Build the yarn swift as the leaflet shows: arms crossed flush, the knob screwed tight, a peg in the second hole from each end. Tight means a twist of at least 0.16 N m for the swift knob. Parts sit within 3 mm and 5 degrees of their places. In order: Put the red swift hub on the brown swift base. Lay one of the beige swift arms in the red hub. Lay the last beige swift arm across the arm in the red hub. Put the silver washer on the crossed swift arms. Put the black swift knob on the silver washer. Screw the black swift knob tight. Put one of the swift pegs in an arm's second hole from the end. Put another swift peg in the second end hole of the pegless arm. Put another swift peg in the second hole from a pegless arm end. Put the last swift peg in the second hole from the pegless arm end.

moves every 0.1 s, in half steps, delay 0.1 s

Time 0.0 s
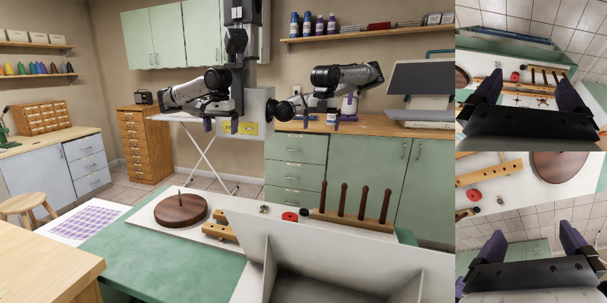C519 R495554458500600500408500540094e437531511 L586556465500600500592500460094e650514516

hold
R500496500 L500496500
R500488500e500488500 L500488500e500488500
R500476500e500476500 L500476500e500476500
R500466500e500464500 L500464500e500464500
R500456500e500458500 L500456500e500458500
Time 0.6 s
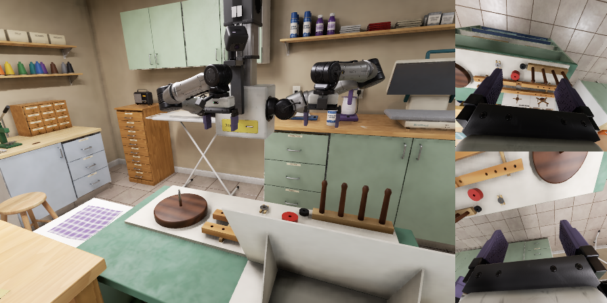C519 R495550458500600500408500540094e438528511 L586552465500600500592500460094e650512516

R500446500e502450501 L500446500e499450502
R500448500e502452501 L500448500e499452502
R500454500e502456501 L500454500e500456500
R500458500e500458500 L500460500e500458500
R500458500e500458500 L500460500e500458500
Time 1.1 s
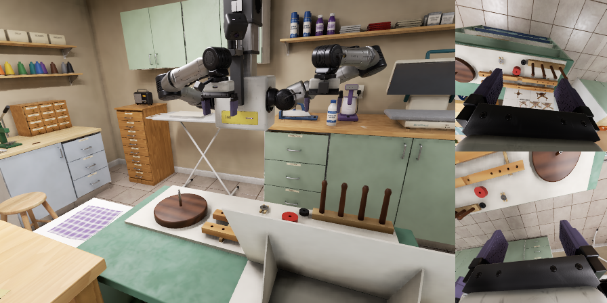C519 R495537458500600500408500540094e438516511 L586539465500600500592500460094e649500516

R500458500e500458500 L500458500e500458500
R500460500e500460500 L500460500e500460500
R500460500e500460500 L500460500e500460500
R500460500e500460500 L500460500e500458500
R500458500e500458500 L500458500e500458500
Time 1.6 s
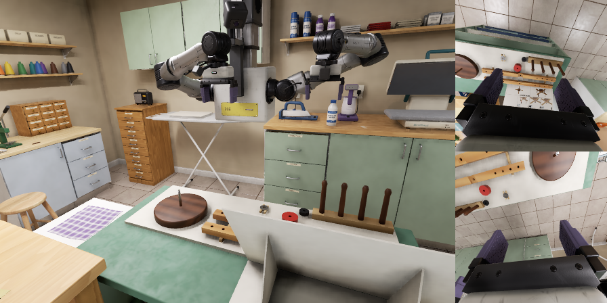C519 R495526458500600500408500540094e438505511 L586528465500600500592500460094e649488516

R500462500e500460500 L500460500e500460500
R500464500e500462500 L500462500e501462498
R500460500e500460500 L500462500e500460500
R500460500e500460500 L500462500e500460500
R500460500e500460500 L500460500e500460500
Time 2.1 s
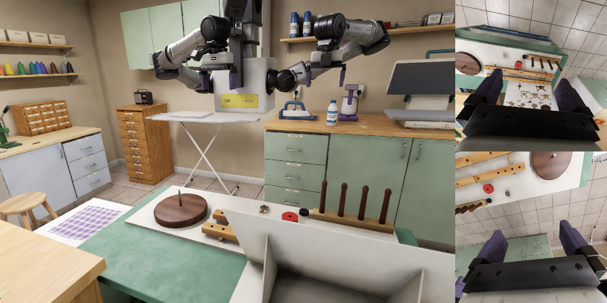C519 R495515458500600500408500540094e438494511 L586517465500600500592500460094e649477516

R500466500e498464499 L500466500e501464498
R500476500e496472498 L500476500e502472496
Re498486499 L500490500e500486496
Le500496500
R500500500
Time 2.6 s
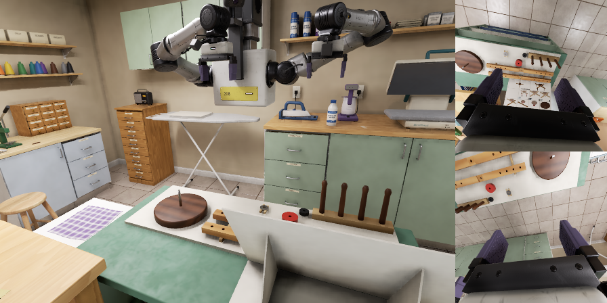C519 R495509458500600500408500540094e437486511 L586511465500600500592500460094e650469516

hold
hold
hold
B500500495
B500498485
B500497472
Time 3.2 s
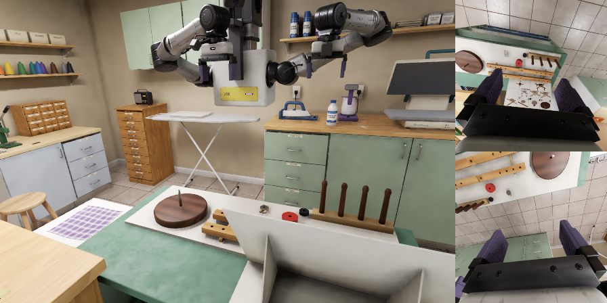C519 R494509458500600500408500540094e437486512 L586511464500600500591500459094e649469515

B500496459
B500495448
B501494439
B501493432
B501492427
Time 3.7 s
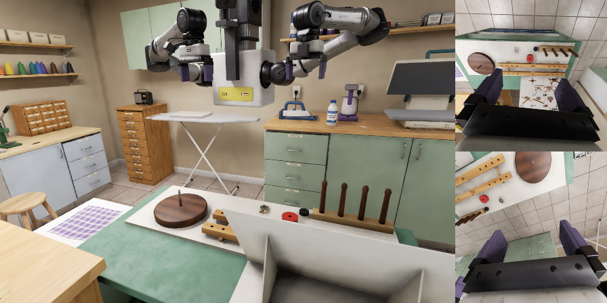C519 R472509465500600500416500554094e424486527 L563511457500600500584500445094e635469497

B502492424
B503492423
B503492424
B503493428
B503494434
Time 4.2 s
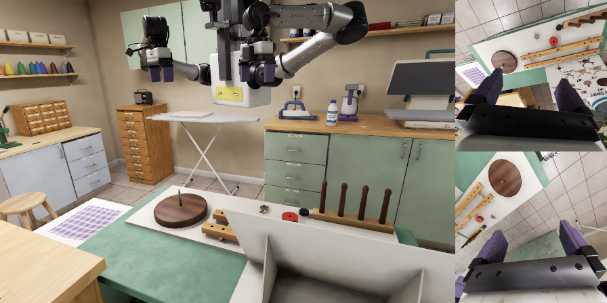C519 R437509485500600500435500576094e408486558 L522511452500600500565500424094e601469470

B503495441
B503496451
B502497462
B501498475
B501499488
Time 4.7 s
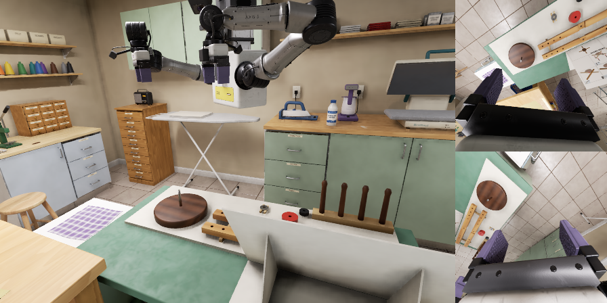C519 R415509504500600500451500587094e402486581 L491511454500600500548500413094e573469456

hold
hold
hold
hold
L521516491500498500497
